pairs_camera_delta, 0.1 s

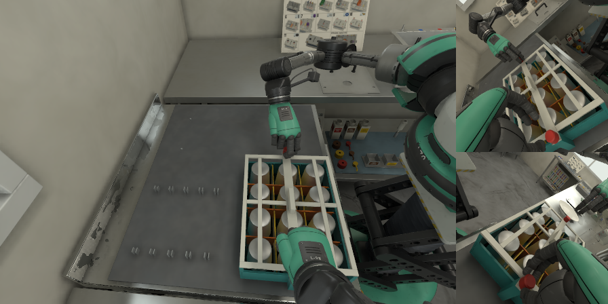R 169 -8 677, 7 70 71, 17 69 -70, 16, tips 15 31 124, 25 62 126, 6 61 126, -10 43 56, -22 42 51. L 136 202 419, 5 63 77, -9 77 -63, 29, tips 15 -25 124, 23 -69 125, 6 -68 125, -10 -40 66, -22 -39 59. Base. Camera 624, -7 -66 -74

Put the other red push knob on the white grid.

R: position x=+0 y=+0 z=+0 grip=+2 thumb thumb_x=+0 thumb_y=-1 thumb_z=+0 index index_x=-1 index_y=+2 index_z=+0 middle middle_x=+0 middle_y=+1 middle_z=+0 ring ring_x=+0 ring_y=+0 ring_z=+0 little little_x=+1 little_y=-1 little_z=+1 | L: position x=+0 y=+0 z=+0 grip=+1 thumb thumb_x=+0 thumb_y=+0 thumb_z=+0 index index_x=+0 index_y=+0 index_z=+0 middle middle_x=+0 middle_y=+0 middle_z=+0 ring ring_x=+0 ring_y=+0 ring_z=+0 little little_x=+0 little_y=+0 little_z=+0 | base forward=+0 left=+0 turn_left=+0.0
